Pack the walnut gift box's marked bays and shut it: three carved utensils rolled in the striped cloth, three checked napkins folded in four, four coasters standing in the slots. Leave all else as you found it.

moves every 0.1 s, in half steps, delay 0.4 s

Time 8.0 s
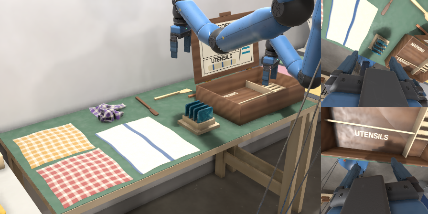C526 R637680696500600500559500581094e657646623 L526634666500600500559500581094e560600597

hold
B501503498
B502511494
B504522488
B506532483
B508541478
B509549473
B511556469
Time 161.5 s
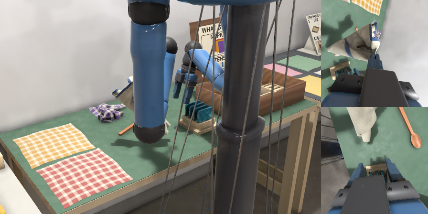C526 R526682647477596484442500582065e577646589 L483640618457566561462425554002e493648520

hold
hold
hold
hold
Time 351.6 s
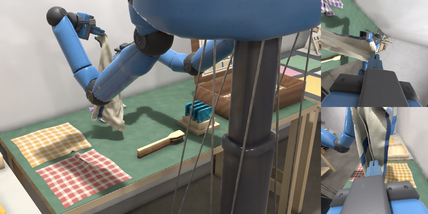C526 R448637649436514425424500565002e540634634 L444604646557543569528410534002e450636567

hold
hold
hold
hold
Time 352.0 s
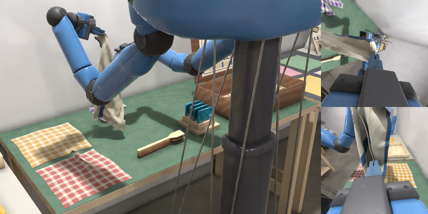C526 R448637649436514425424500565002e540634634 L444604646557543569528410534002e450636567

hold
hold
hold
hold
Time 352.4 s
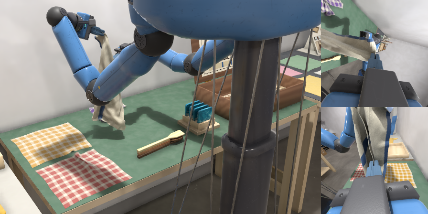C526 R448637649436514425424500565002e540634634 L444604646557543569528410534002e450636567

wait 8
R502500501502500501500 L500500500500498500500
R503500503504502499500 L500500500500496500500
R509498505509506497500 L501500503497492501500
R514496509514508496500 L501500503497488501500
R517496512516510496500 L501500503497484501500
R519498512516510495500 L503502503497482501500
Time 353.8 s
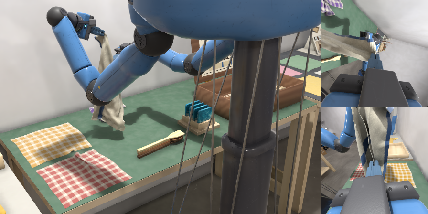C526 R448637649436514425424499565002e540634634 L444604646557544570527410534002e450636567

R519498512518512495500 L503502503497480501500
R517498514518512495500 L501502503497480501500
R517496514518510495500 L501502503495482503500
R519496514518510495500 L501502504495482503500
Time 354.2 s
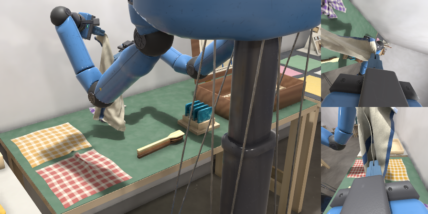C526 R451637651431524431428495570002e543638632 L444604646549545574524411538002e452638567

R519496514518512495500 L501502504496482501500
R519496514519512493500 L501502503497482501500
R519498512519512493500 L501502503497480501500
R519498512518510495500 L499502502496480501500
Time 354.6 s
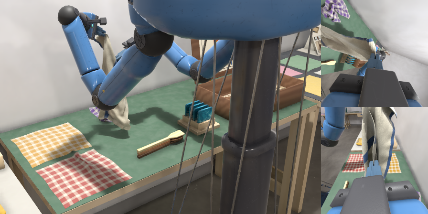C526 R455636654427536442434487574002e546641631 L444605647537548579519412544002e455641566

R519496514518510495500 L502502501496482501500
R518496516518512495500 L501502503497482501500
R519496514518512495500 L499504502497480501500
R519496514518510495500 L501502503495480503500
